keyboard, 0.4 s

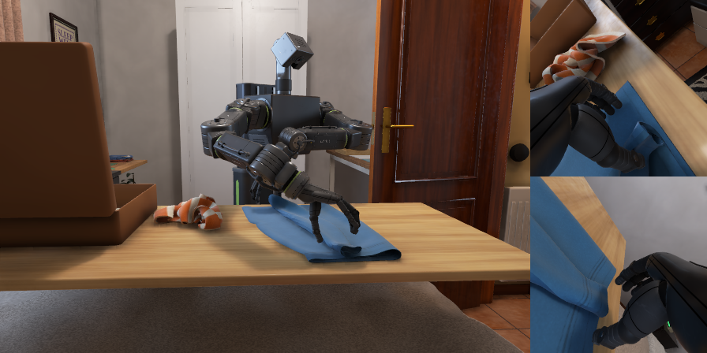R 150 236 738, 26 93 -25, 96 -26 1, 60, tips 13 3 105, 18 76 105, 3 75 105, -11 76 102, -23 77 91. L 9 245 1142, 11 99 1, 99 -11 11, 60, tips 12 -3 105, 18 -76 105, 3 -75 105, -11 -76 102, -24 -78 91. Base. Camera 1090, 0 15 99, 100 0 0

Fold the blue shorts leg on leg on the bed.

R> d1 r10 w2 i1 j2 z5 thumb 0 -1 0 index 0 2 0 middle 0 2 0 ring 0 2 0 little 0 1 -1 L> d14 r34 s2 k1 q1 j3 z6 thumb 0 2 0 index 0 -4 0 middle 0 -4 0 ring 1 -4 0 little 0 -3 -1
